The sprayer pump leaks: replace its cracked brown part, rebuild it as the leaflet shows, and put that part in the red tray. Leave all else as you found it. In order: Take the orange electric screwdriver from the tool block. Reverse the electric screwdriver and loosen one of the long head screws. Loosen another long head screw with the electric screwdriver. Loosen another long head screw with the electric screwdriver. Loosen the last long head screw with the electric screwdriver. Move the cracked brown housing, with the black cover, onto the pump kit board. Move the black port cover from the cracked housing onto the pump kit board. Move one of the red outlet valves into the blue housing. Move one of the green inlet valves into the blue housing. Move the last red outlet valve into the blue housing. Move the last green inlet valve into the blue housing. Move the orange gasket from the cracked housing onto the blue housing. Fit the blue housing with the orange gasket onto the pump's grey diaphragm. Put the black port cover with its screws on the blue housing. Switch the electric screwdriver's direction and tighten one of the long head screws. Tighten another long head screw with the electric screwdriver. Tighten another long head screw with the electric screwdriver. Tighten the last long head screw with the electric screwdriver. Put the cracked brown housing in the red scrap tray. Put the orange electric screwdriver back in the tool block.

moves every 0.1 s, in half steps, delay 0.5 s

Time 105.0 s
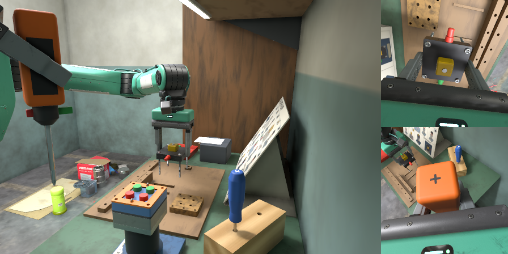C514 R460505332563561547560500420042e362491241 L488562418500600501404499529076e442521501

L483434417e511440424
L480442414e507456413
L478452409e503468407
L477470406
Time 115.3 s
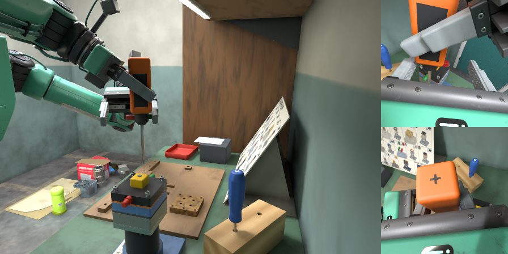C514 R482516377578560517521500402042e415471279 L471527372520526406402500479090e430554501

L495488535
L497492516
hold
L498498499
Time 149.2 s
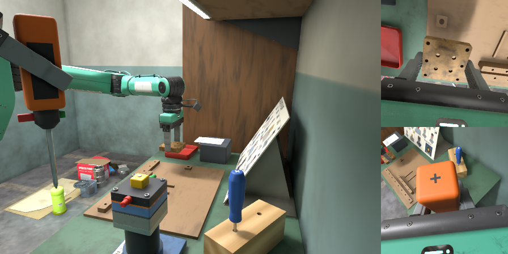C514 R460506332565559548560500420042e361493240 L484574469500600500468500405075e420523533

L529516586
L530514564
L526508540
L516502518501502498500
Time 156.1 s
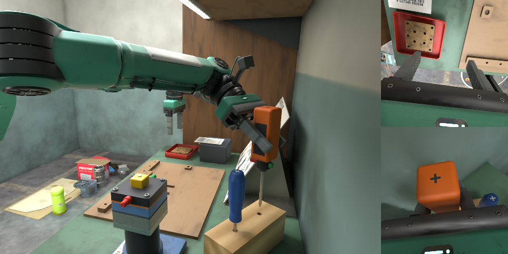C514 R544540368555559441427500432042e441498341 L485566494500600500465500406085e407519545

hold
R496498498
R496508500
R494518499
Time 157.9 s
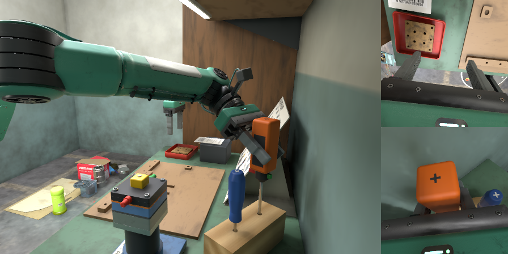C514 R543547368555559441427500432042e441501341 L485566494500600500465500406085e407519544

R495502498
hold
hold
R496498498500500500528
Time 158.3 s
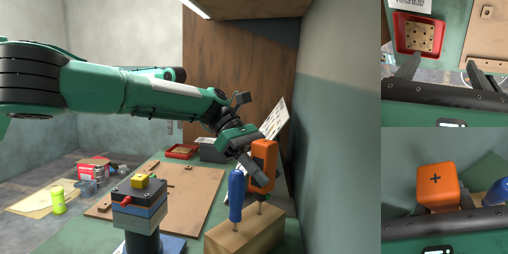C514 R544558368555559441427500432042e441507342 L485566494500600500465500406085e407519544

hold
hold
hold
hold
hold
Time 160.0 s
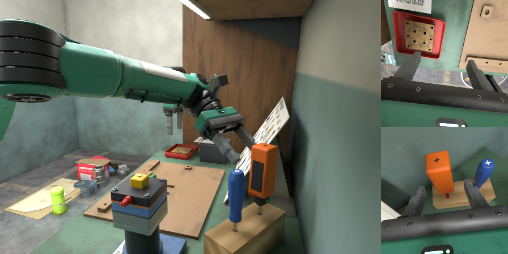C514 R532549380555559441427500432070e441500342 L485566494500600500465500406085e407519544

R482502510
hold
R497498497
hold
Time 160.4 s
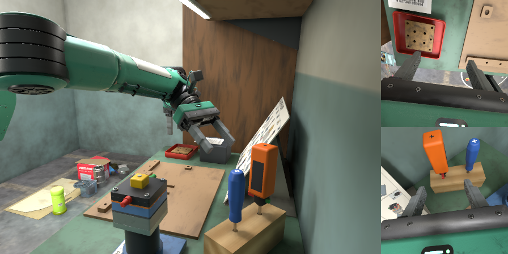C514 R518548391555559441427500432070e441497344 L485566494500600500465500406085e407519544

hold
hold
hold
hold
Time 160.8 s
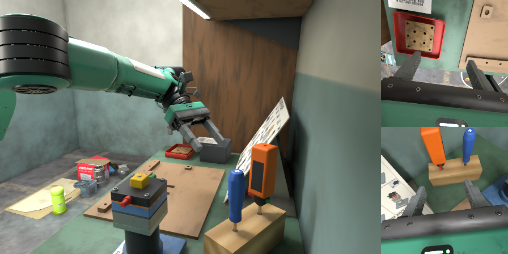C514 R514549395555559441427500432070e441498346 L485566494500600500465500406085e407519544

hold
hold
hold
hold
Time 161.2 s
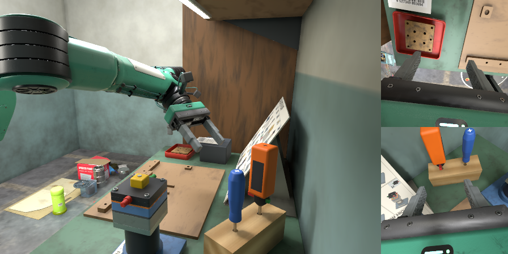C514 R514549395555559441427500432070e441498346 L485566494500600500465500406085e407519544

hold
hold
hold
hold
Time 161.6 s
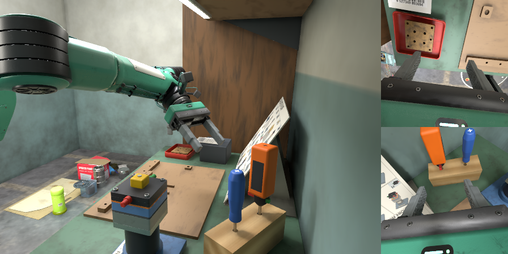C514 R514549395555559441427500432070e441498346 L485566494500600500465500406085e407519544

done
